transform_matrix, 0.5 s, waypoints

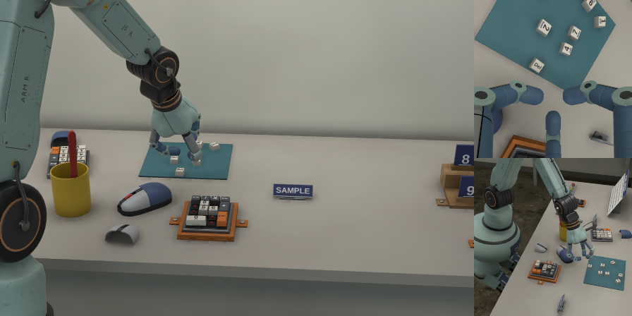R 449 -206 872, 40 -16 -90, 9 -97 22, 25, tips 0 -20 133, 18 10 133, -18 10 133. Base. Camera -994 -470 1592, 89 10 -45, 11 -99 0
matrix: 0.913 0.089 0.398 0.449 0.166 -0.972 -0.164 -0.206 0.372 0.216 -0.903 0.872; gripper: 0.025; thumb: 0.000 -0.020 0.133; index: 0.018 0.010 0.133; middle: -0.018 0.010 0.133
base: 0.000 0.000 0.000

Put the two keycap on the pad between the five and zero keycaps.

matrix: 0.993 0.089 0.080 0.529 0.091 -0.996 -0.017 -0.166 0.079 0.024 -0.997 0.830; gripper: 0.024; middle: -0.017 0.010 0.133
